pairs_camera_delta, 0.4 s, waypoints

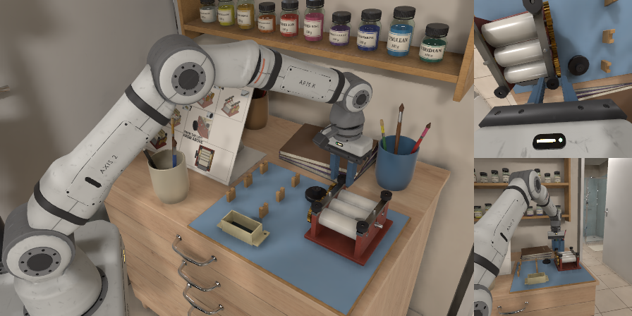R 252 46 976, 7 82 57, -69 -37 62, 31. Camera 722, -7 -82 -57

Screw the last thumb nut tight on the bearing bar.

position x=+0 y=+0 z=+0 rotation rx=-0.2 ry=-1.5 rz=-1.1 grip=-31
